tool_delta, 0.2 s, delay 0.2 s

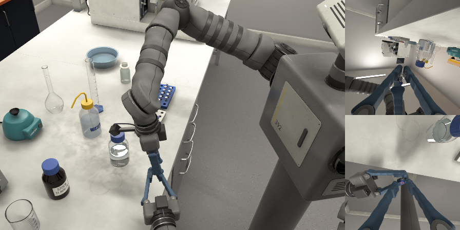R -11 710 583, 17 99 1, -11 1 99, 24. L -19 753 588, -19 0 98, -98 0 -19, 3. Camera 860, 3 66 75, 100 -5 0

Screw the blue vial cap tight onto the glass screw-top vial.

R505503501488510408500 L500500500500500500497
